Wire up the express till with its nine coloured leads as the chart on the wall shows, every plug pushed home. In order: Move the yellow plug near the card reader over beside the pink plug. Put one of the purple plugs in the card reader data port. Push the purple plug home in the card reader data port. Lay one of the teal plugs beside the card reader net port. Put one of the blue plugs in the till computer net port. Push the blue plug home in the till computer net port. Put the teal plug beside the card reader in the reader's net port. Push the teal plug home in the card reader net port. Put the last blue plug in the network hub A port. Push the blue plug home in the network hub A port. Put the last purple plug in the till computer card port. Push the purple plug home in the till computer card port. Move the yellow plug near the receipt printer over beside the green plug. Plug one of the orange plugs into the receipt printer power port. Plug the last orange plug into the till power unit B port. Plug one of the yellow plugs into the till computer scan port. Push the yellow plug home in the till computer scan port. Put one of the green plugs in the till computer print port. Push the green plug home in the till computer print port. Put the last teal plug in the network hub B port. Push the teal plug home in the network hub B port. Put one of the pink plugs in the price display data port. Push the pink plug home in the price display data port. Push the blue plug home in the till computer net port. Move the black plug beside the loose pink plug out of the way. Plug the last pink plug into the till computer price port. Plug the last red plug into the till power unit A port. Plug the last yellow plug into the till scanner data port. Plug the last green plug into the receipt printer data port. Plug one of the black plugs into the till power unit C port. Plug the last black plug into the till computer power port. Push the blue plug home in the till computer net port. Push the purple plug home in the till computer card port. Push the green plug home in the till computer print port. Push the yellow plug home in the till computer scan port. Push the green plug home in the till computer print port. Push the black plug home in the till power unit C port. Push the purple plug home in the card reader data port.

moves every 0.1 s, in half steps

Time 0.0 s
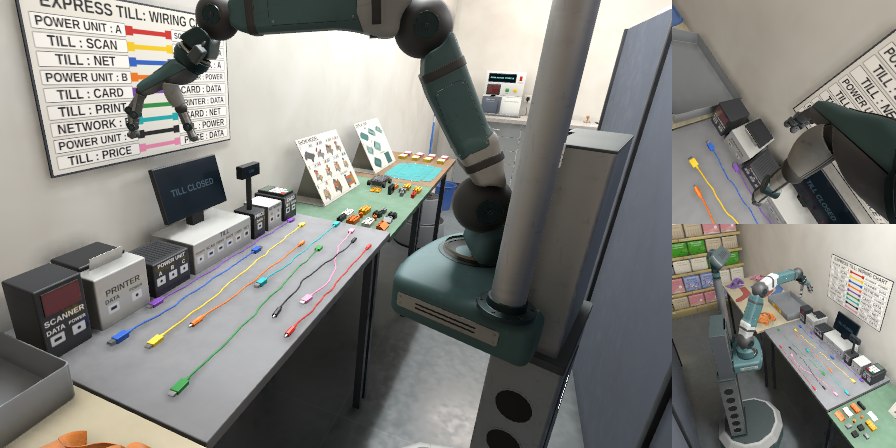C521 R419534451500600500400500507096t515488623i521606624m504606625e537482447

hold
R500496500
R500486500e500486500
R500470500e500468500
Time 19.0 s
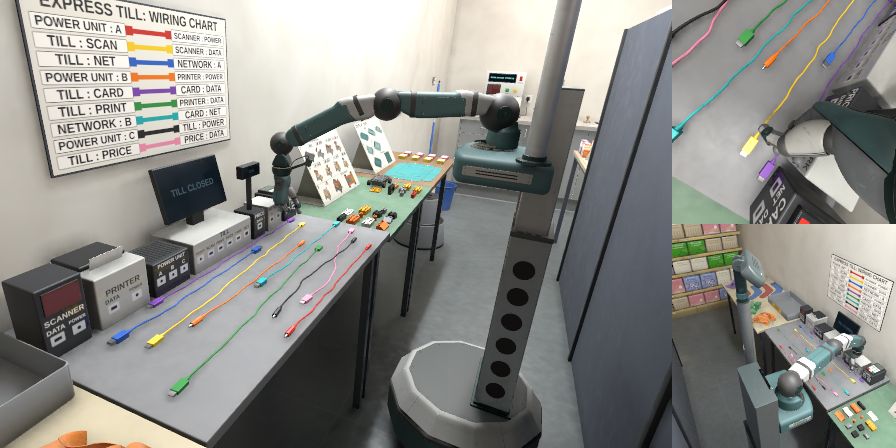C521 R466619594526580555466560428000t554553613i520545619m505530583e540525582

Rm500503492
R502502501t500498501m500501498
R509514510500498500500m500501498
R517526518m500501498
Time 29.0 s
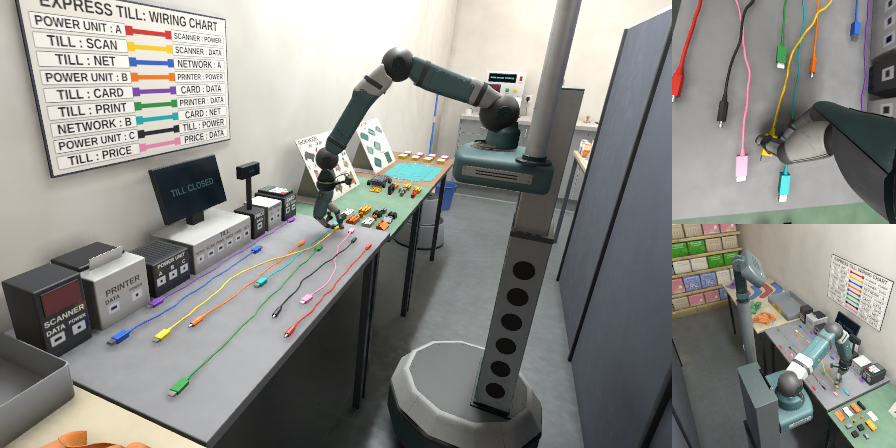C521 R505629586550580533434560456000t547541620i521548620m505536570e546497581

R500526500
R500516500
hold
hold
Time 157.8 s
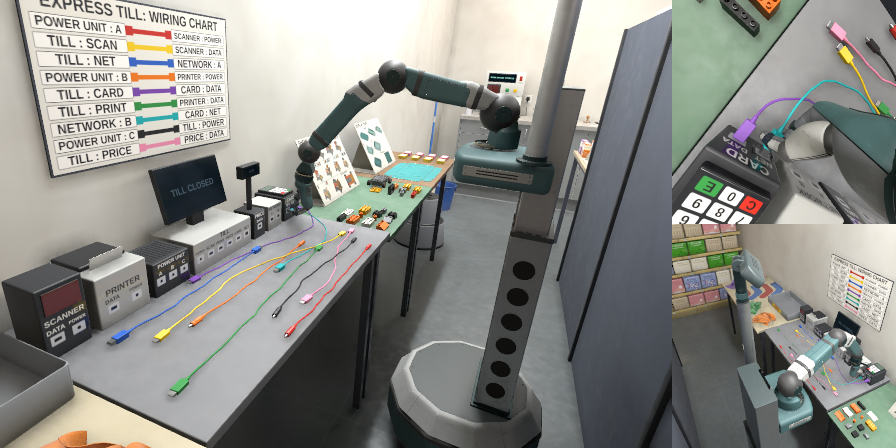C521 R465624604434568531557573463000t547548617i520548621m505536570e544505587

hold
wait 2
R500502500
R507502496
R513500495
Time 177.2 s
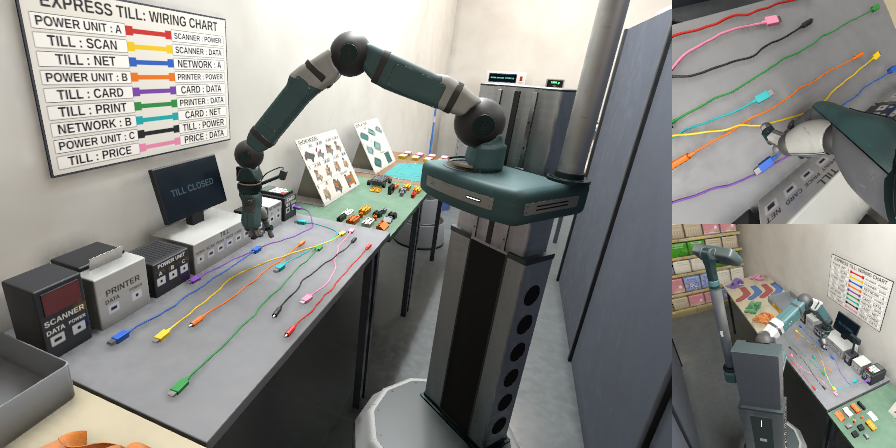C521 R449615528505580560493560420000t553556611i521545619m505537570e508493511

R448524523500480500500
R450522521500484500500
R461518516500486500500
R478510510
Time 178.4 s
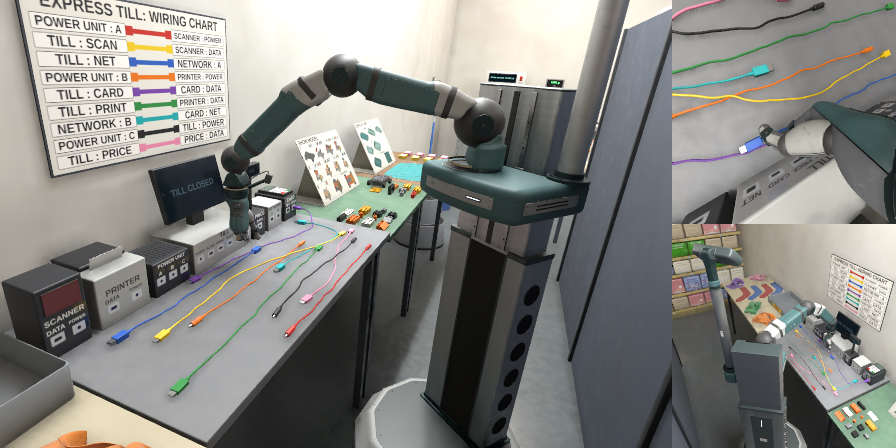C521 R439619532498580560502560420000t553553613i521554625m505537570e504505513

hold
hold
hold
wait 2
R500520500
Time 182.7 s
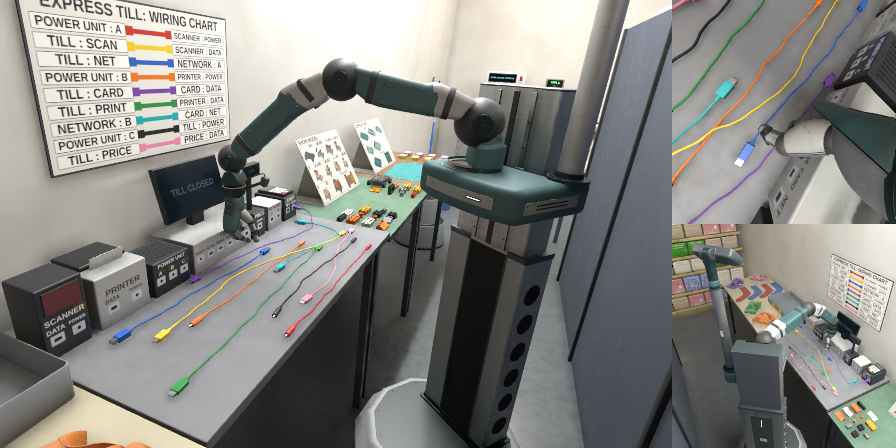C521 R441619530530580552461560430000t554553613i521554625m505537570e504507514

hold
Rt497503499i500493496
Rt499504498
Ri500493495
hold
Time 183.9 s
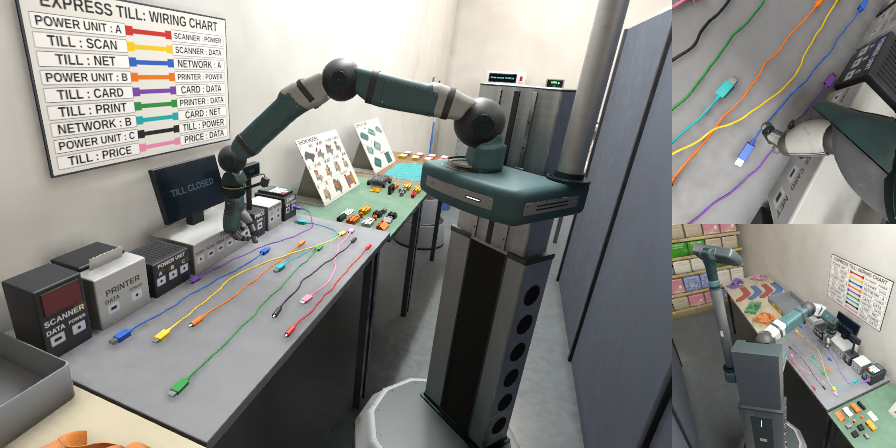C521 R442620531529580553462560430000t553557611i521545620m505537570e504507514

R526532531500492500500
R527536532500492502500t500499500
R523534525500494500500
R515530517500496500500
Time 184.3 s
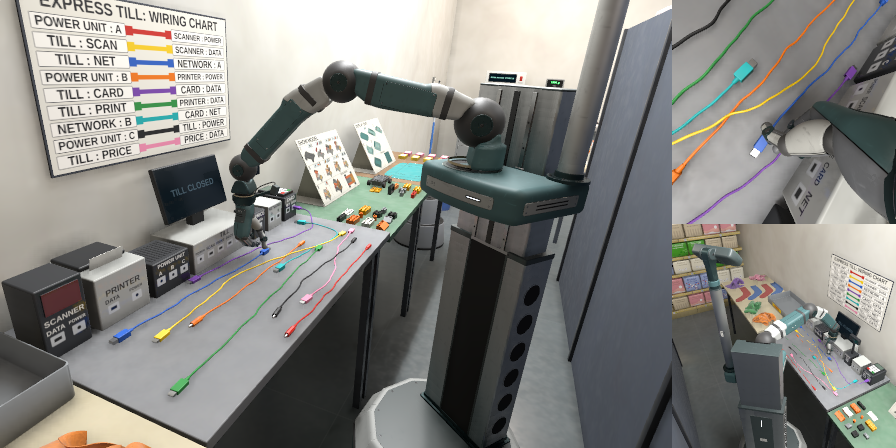C521 R447627537526580554465560428000t553556611i521545620m505537570e504509518

R509526510
R505522503t499501500
R502518500
R503512497
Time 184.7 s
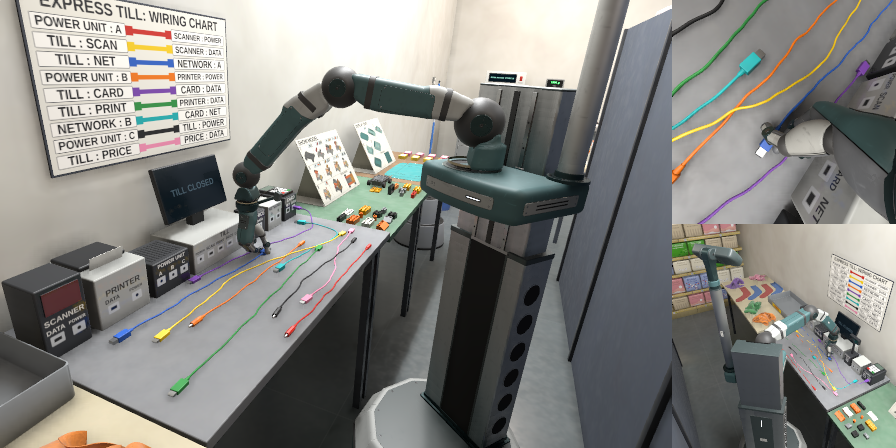C521 R448632539526580554466560428000t553556611i521545620m505537570e504512519

Rt500498501
R502502500t500494502
hold
Rt501494502i499500500
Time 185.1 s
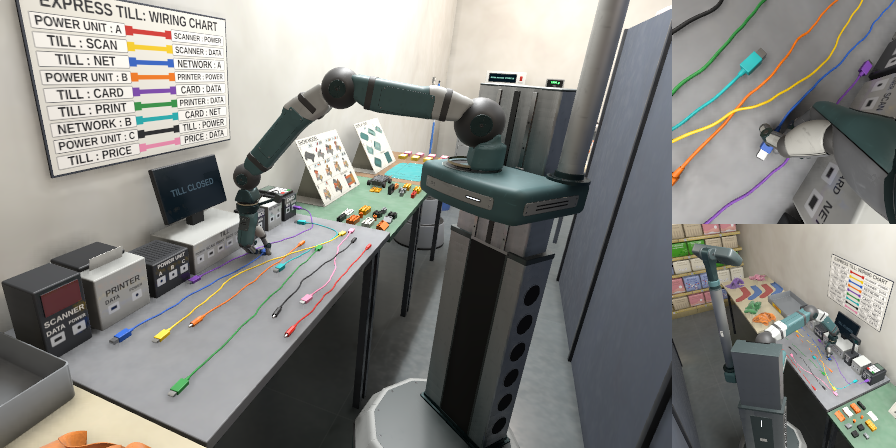C521 R449633538525580554466560428000t553552612i521545619m505537570e504512519

R500500500t490495504
Rt490498504
Rt490504501
Rt493509498i501500500
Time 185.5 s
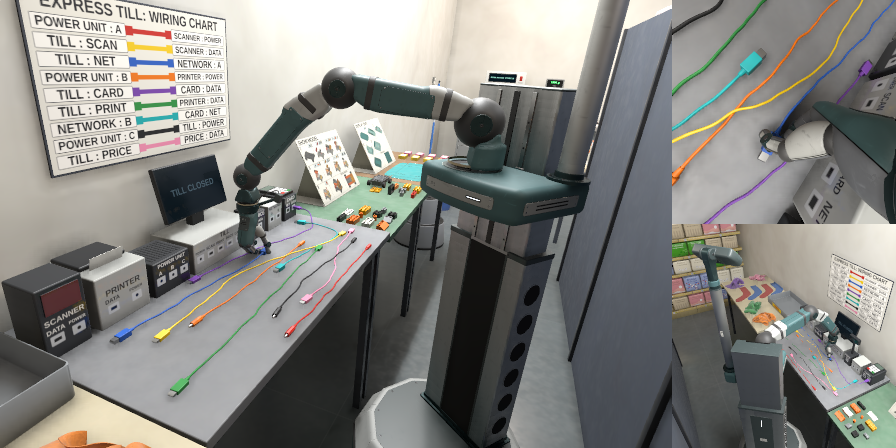C521 R449633538525580554466560428000t548548615i520545620m505537570e504512519

hold
hold
hold
Ri500498499
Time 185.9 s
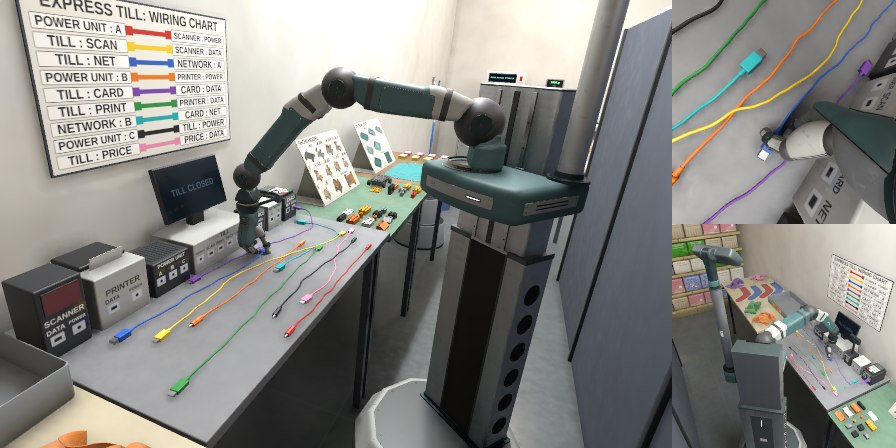C521 R449633538525580554466560428000t549551614i520546620m505537570e504512519

Ri500497498
hold
hold
hold
R500498500
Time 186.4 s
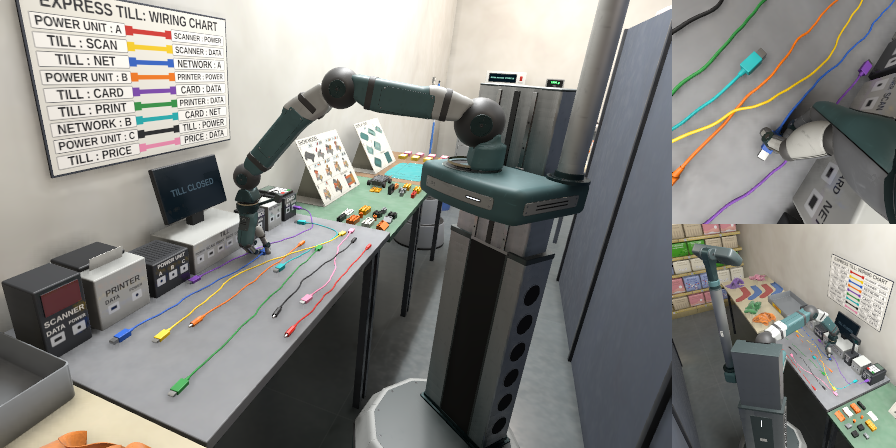C521 R449633538525580554466560428000t549551614i520546619m505537570e504512519

R500490500
R500478500
R500472500
R500474500
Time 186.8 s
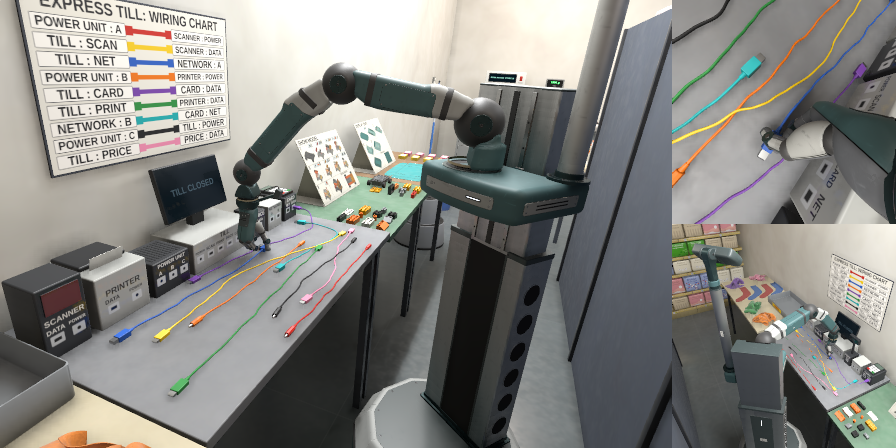C521 R449630538525580554466560428000t549551614i520546620m505537570e505509519

R500484500
hold
hold
hold
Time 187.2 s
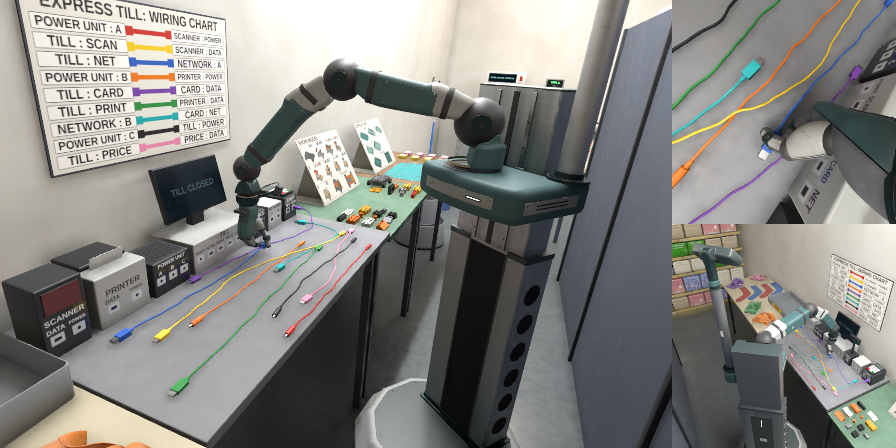C521 R449627538525580554466560428000t549551614i520546620m505537570e505507519

R509478496500488500500
R521456493500476500500
R527448491500462502500
R527454491500450502500
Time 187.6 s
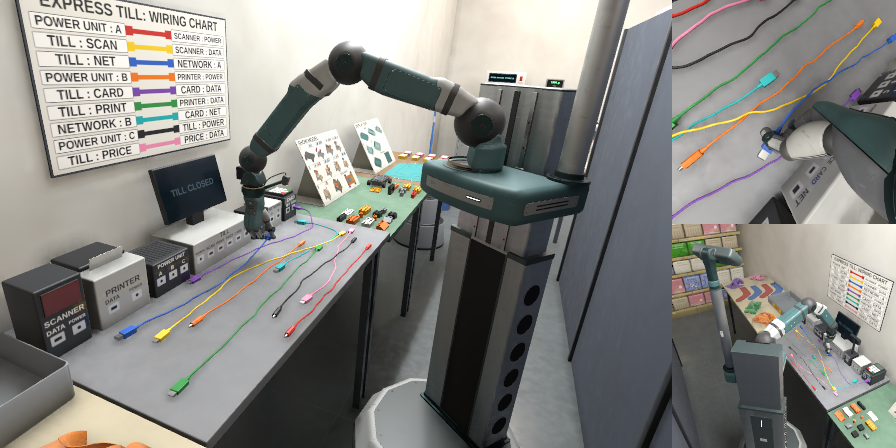C521 R452619537512580559481560422000t549551614i520546620m505537570e507498517

R519468495500442502500
R512484499502440501500
R510496500502434501500
R509500502503430503500
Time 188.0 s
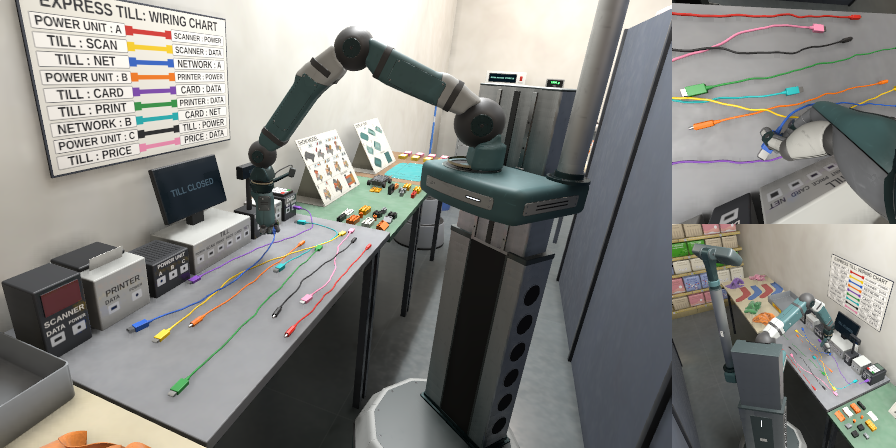C521 R454615537486579560513561422000t549551614i520546620m505537570e511489516

R507502504505428503500
R505500505505428503500
R503500505505436503500
R496500507504446501500
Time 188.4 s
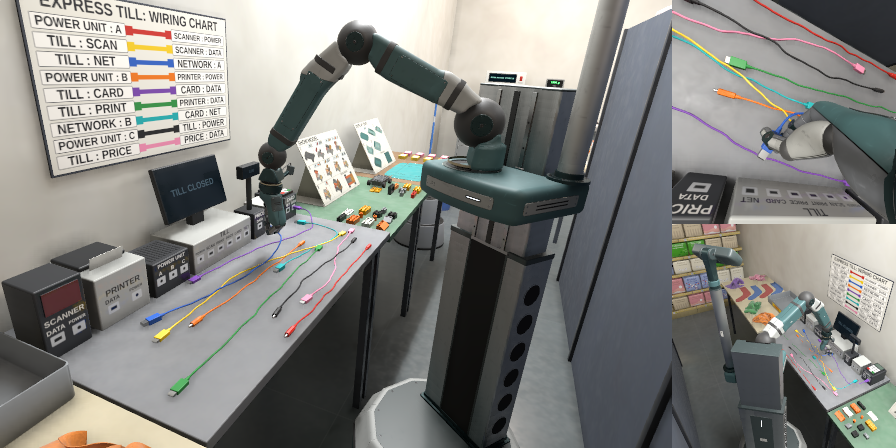C521 R454615537454576545550565443000t549552614i520546620m505537570e512486516

R479504516504452501500
R464508521504458501500
R458520523502470501500
R463530517502482501500
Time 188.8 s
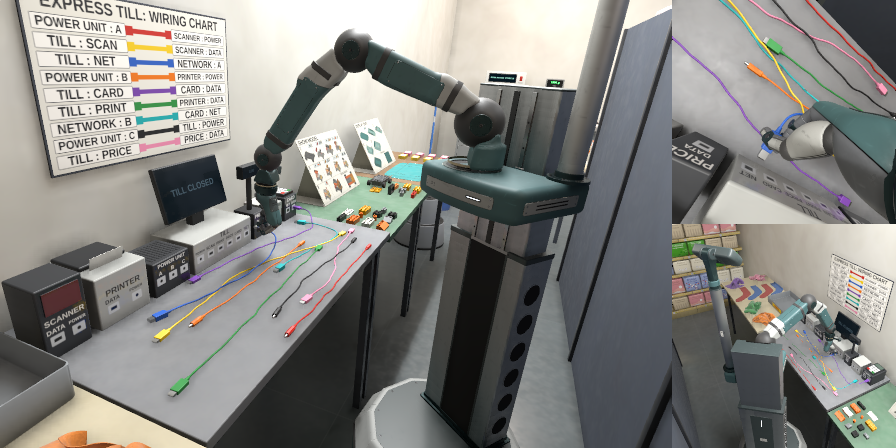C521 R446619541443575533563566460000t549552614i520546620m505537570e511490519

R472536513502492501500
R480534509
R489522505500500500500
hold
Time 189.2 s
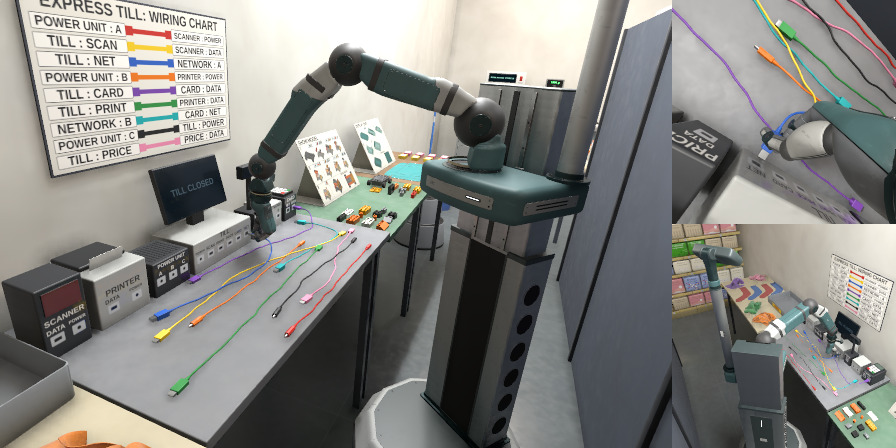C521 R442624542442575532564566461000t549551614i520546620m505537570e508498520

hold
hold
hold
R495502503501498504500
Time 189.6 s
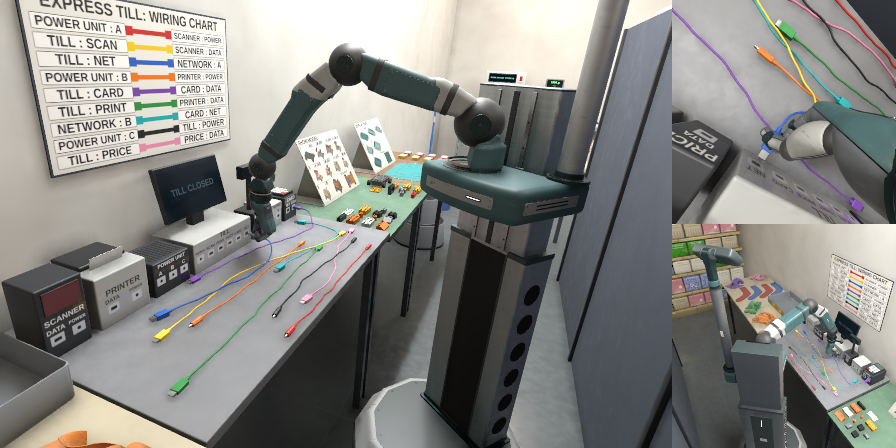C521 R442624542442575532564566461000t549551614i520546620m505537570e508498520

R489502507501498506500
R489502507501500504500
R491500504
R492500502
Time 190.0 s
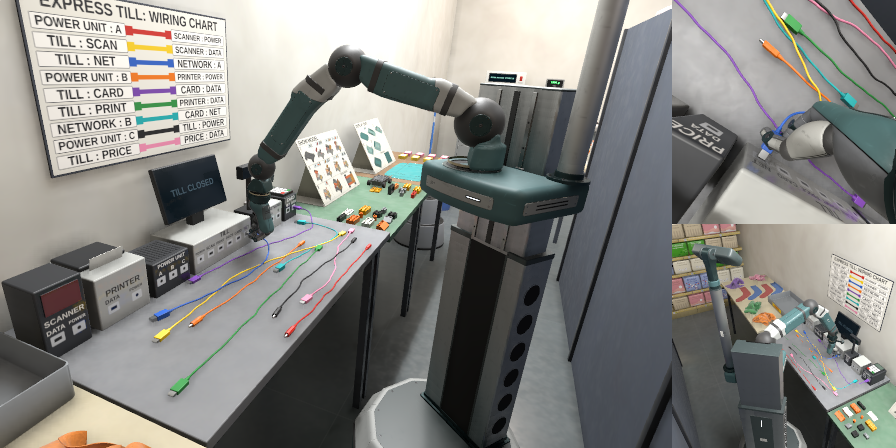C521 R440625544439573532562568462000t549552614i520546620m505537570e508499521

hold
R496500499
hold
R496498499
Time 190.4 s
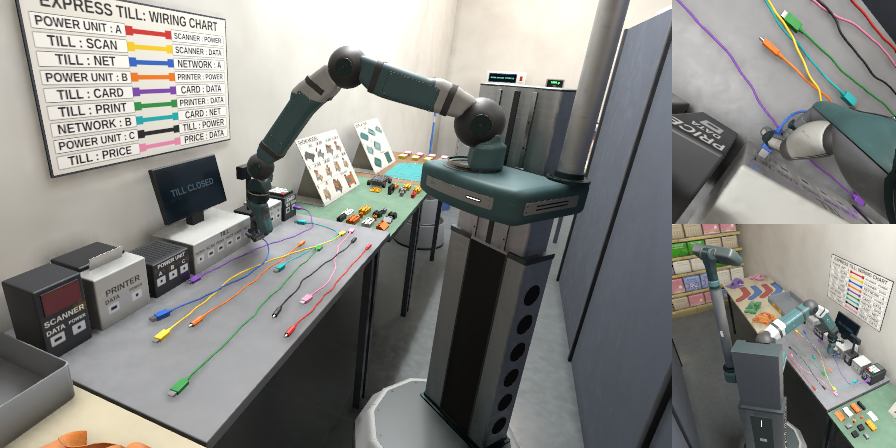C521 R439625544440573532562568462000t549552614i520546620m505537570e507500521

R498498500
R499498502
R500500506
hold
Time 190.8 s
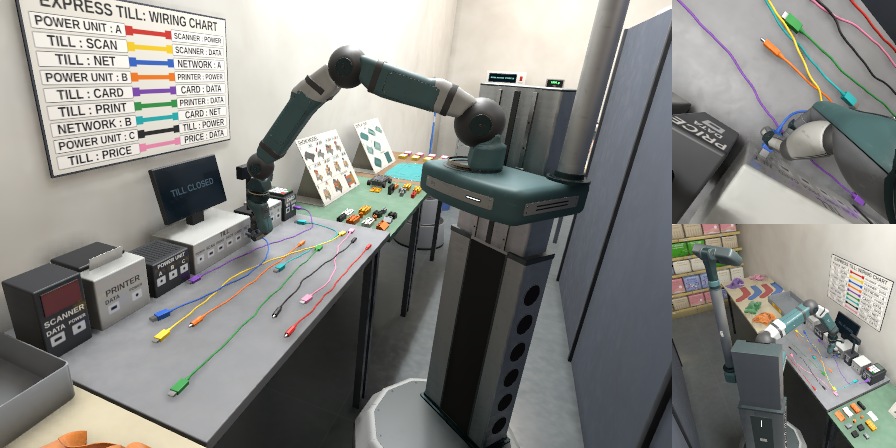C521 R439624544440573532562568462000t549552614i520547620m505537570e507500521

hold
R496498501
hold
hold
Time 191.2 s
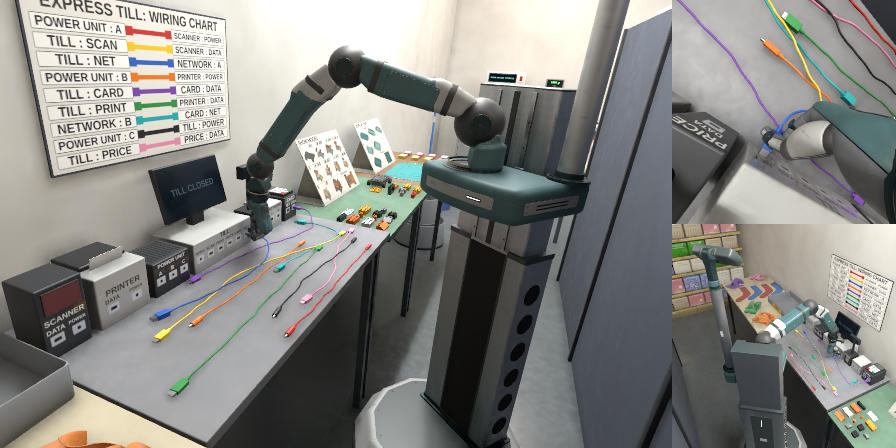C521 R439624544440573532562568462000t549553613i521547620m505537570e507500521

hold
R496500499
R495498497
R494498500
hold
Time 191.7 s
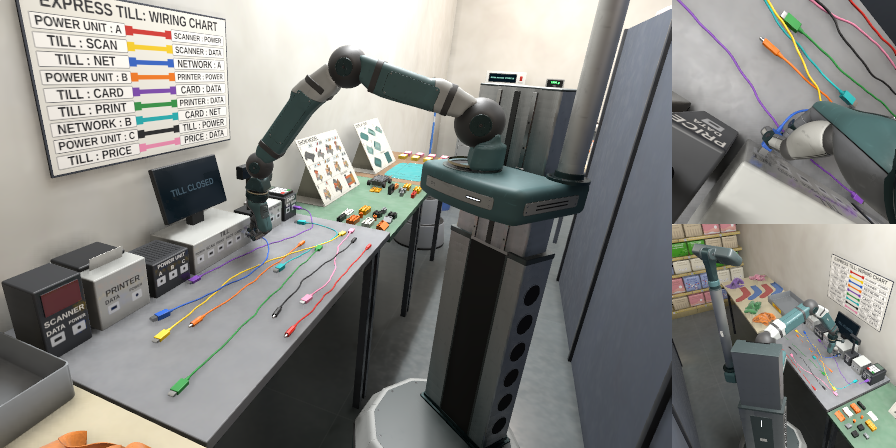C521 R439624544440573532562568462000t549553613i521547620m505537570e507500521

R497500505
R498500509
hold
hold
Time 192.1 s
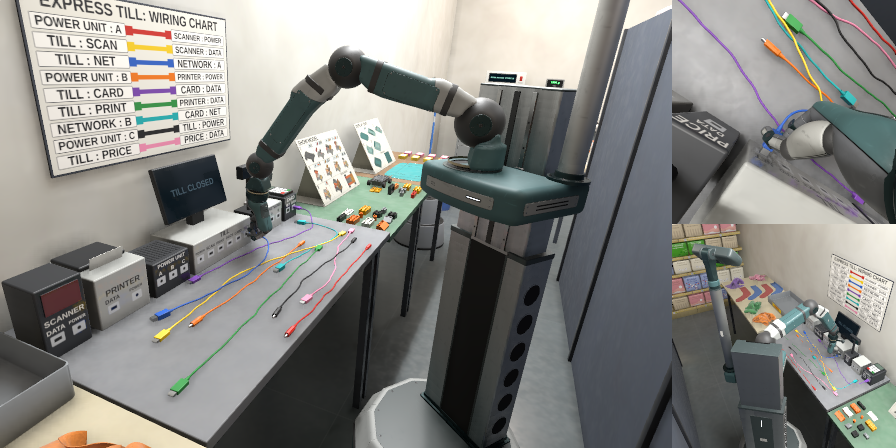C521 R439624544440573532563568462000t549553613i520547620m505537570e508500521

R494500500
R493500498
hold
hold
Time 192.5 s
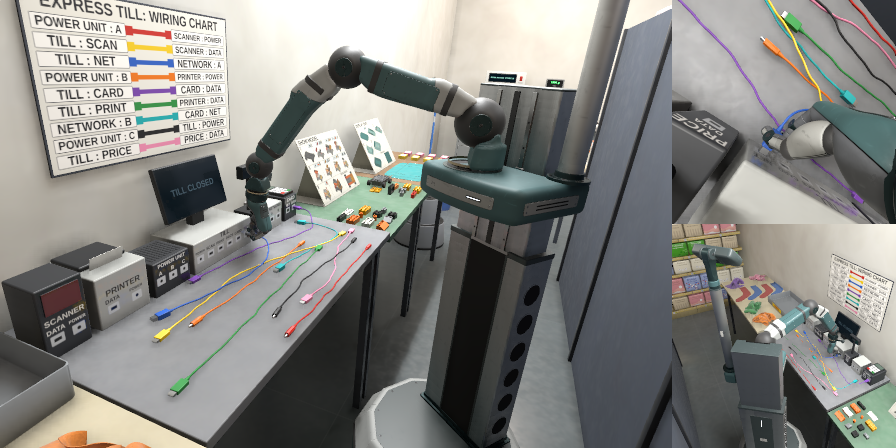C521 R439624544440573532562568462000t549554613i520547620m505537570e507500521

R497500503
hold
hold
hold
R495500503500500498500
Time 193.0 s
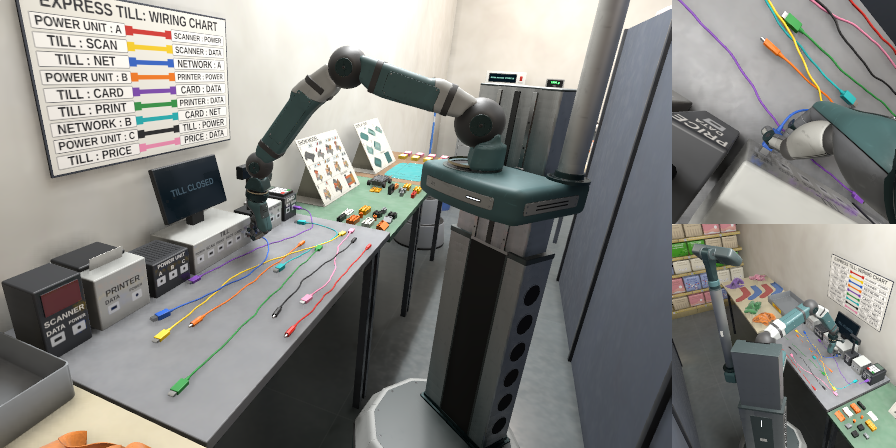C521 R439624544440573532563568462000t549554613i520547620m505537570e507500521

R495500503499500494500
R495498503498498490500
R495500503498498490500
R495500503498500490500
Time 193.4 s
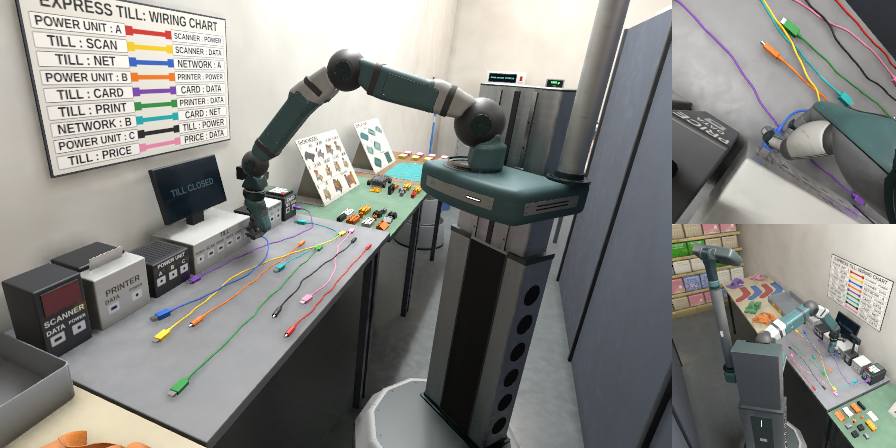C521 R438624544444577531567564461000t549554613i520547620m505537570e507502521

R492500502498500490500
hold
R492500502
hold
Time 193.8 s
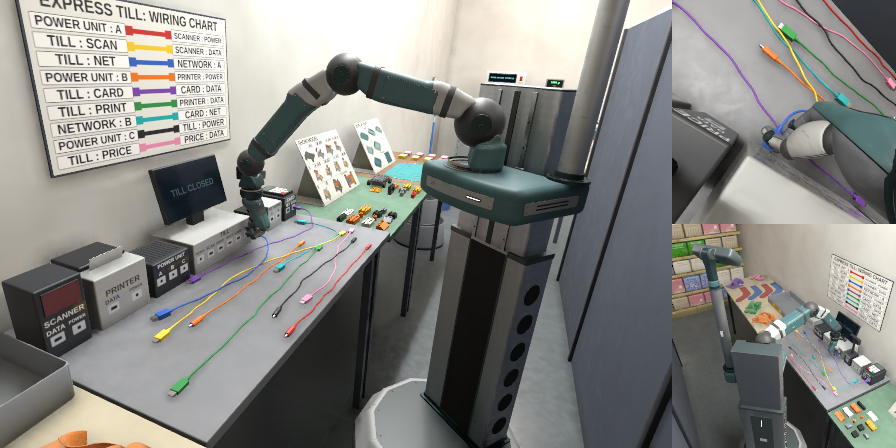C521 R438624544448580530569560460000t549554613i520547620m505537570e506504521

R492500502
R493500504
R493500506
R494502508
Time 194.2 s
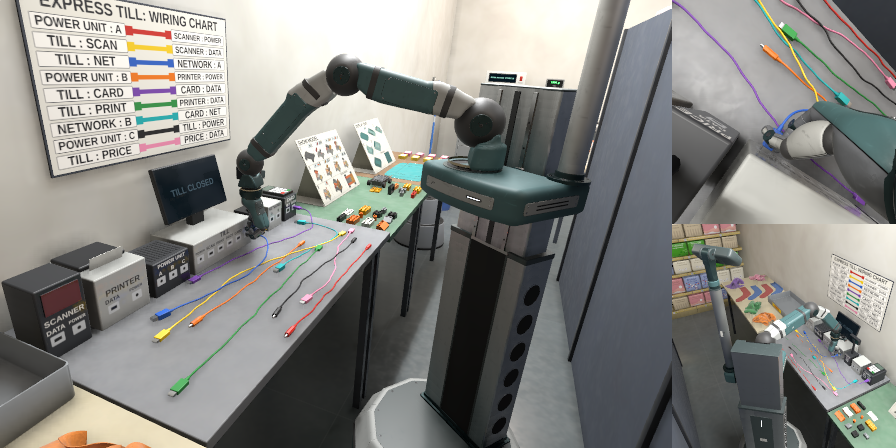C521 R438624544448580530569560460000t549554612i520547620m505537570e506504521

R493504506
R493502504
R492502502
hold
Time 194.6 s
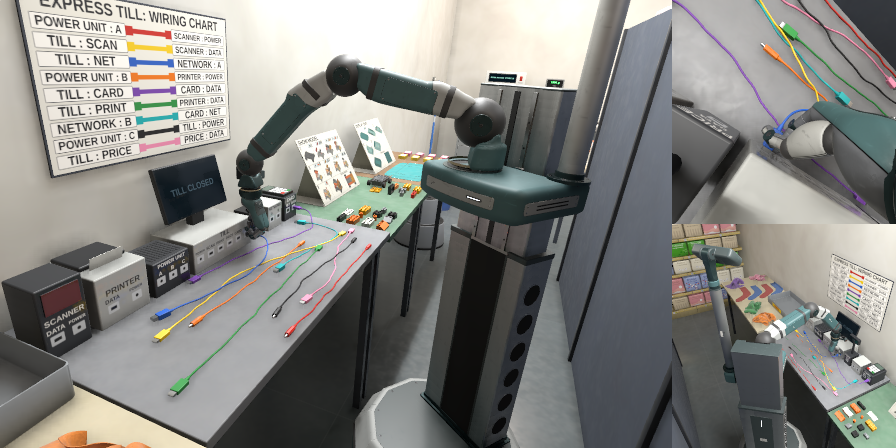C521 R437624545448580530569560460000t549555612i520547620m505537570e506505521

R493500504
R493500504
hold
hold
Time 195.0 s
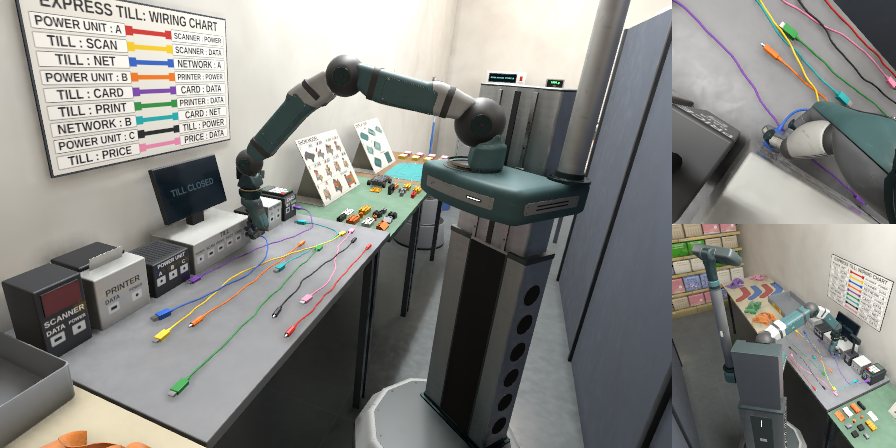C521 R437624545448580530569560460000t549555612i520547620m505537570e506505521

R492502502
hold
R490500502
hold
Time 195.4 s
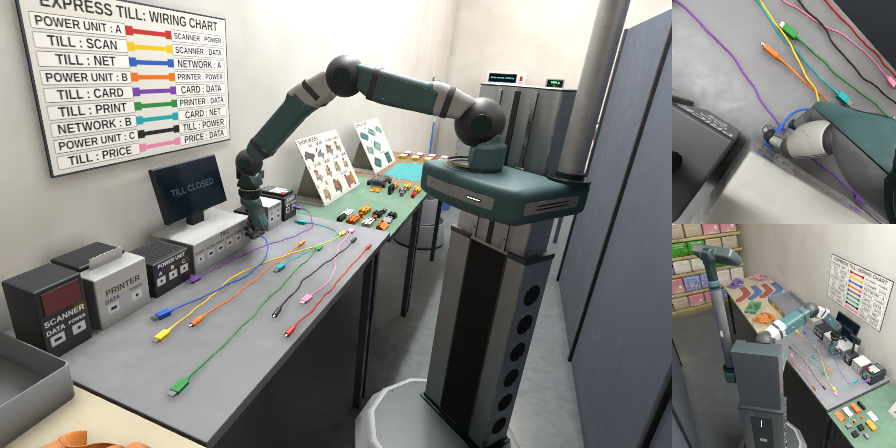C521 R437624545448580530569560460000t549556612i520547620m505537570e506505521

R493500506
hold
R493502506
R493504506
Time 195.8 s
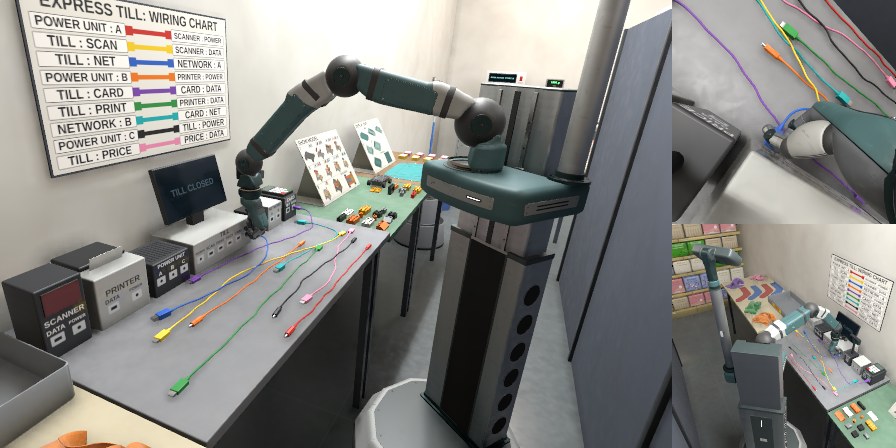C521 R437624545448580530569560460000t549556612i520547620m505537570e506505521

R491504504
R490502502
hold
hold
hold
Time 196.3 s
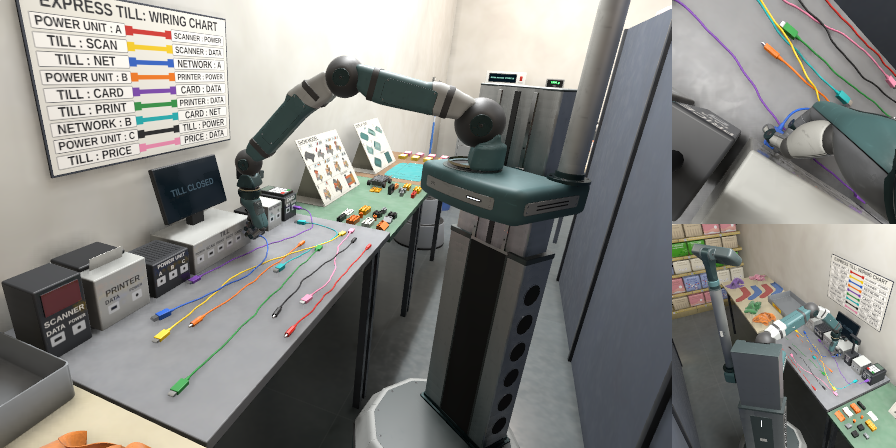C521 R437624545448580530569560460000t549557611i520547620m505537570e506506521

R497500503
R500500500
hold
R500500500
hold
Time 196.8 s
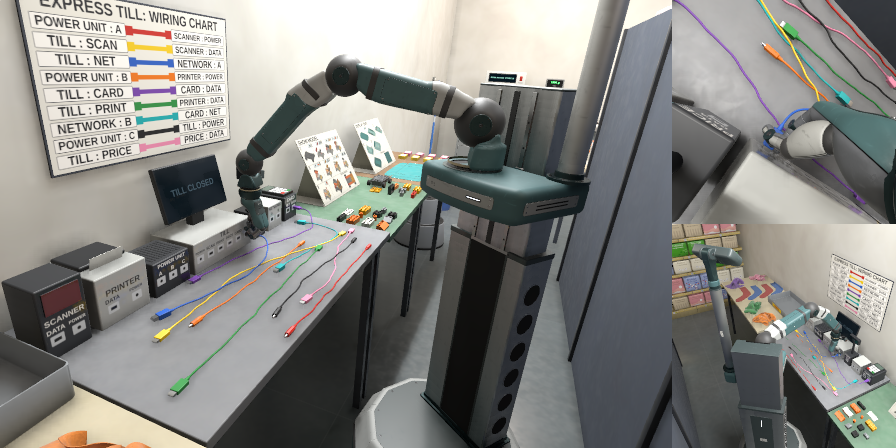C521 R437624545447580530569560460000t549556612i520546619m505537570e506505521

hold
Rt501502499
hold
Rt501502499
Rt501502499
Rt502502498
Rt502501498
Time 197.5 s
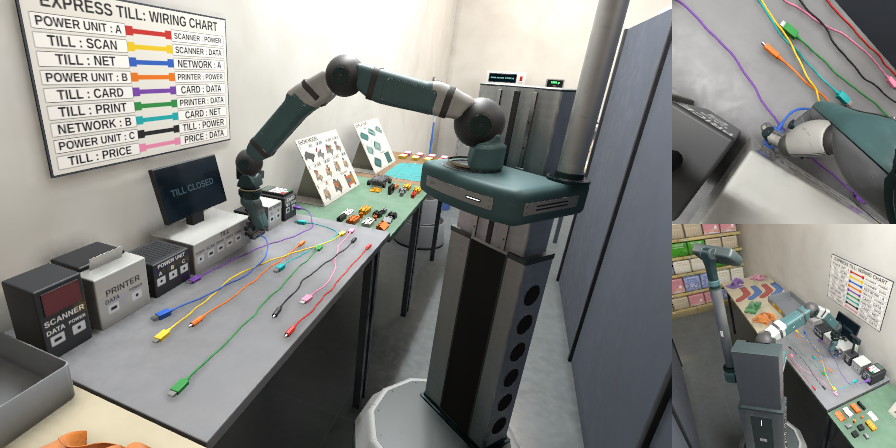C521 R437624545447580530569560461000t552556611i521545619m505537570e506505521

Rt503501498
Rt503501498i500498499
Rt504501498
Rt504501498
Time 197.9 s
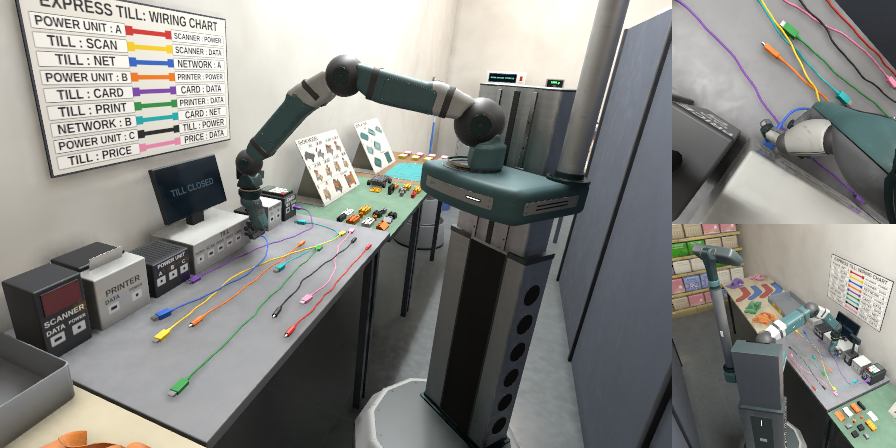C521 R437624545447580530569560461000t556558608i521544619m505537570e506505521

Rt504501498
Rt504501498
R500500500t504501498
R501500496
